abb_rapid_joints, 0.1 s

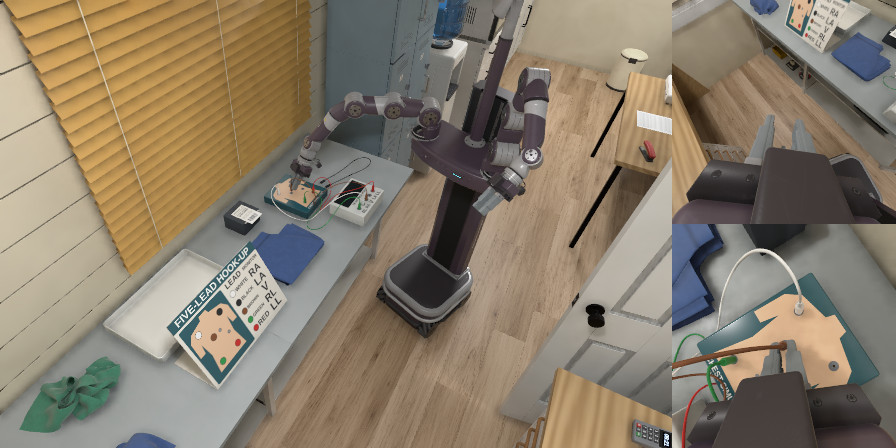R joints 42 81 -3 68 -117 -21 82, 544 -531 862, 50 -2 -86, -3 -100 1, 11. L joints 40 0 3 126 65 41 -121, 430 325 1255, 70 -18 -69, -45 -86 -24, 28. Torso joints 812. Base. Camera 1555 780 2253, -50 -50 -70, -73 68 4
T_ROB_R: MoveAbsJ [42.3,81.1,-3.3,67.8,-117.1,-21.3,82.5], vmax, fine, tool0;
T_ROB_R: g_MoveTo 10.6;
T_ROB_L: MoveAbsJ [40.0,0.1,2.7,125.9,65.3,40.6,-121.5], vmax, fine, tool0;
T_ROB_L: g_MoveTo 27.8;
Set_torso [812.4];
Set_base [0.0,0.0,0.0];

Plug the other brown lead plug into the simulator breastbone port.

T_ROB_R: MoveAbsJ [42.3,81.9,-3.1,67.0,-116.5,-21.2,81.9], vmax, fine, tool0;
T_ROB_R: g_MoveTo 0.0;
Set_base [0.0,-0.1,0.0];
